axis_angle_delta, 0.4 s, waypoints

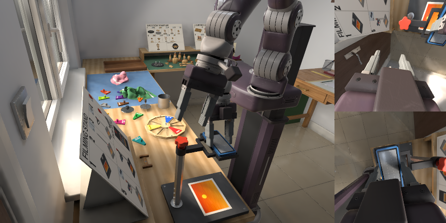R 314 323 273, 4 33 -94, 100 1 4, 58. L 450 385 413, 32 15 -93, -94 13 -30, 56. Base. Camera 657 814 688, -28 -83 -48, -95 30 4

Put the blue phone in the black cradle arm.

right position: 0.0 0.0 -0.2; gripper: 4.8
left position: 0.0 0.0 0.0
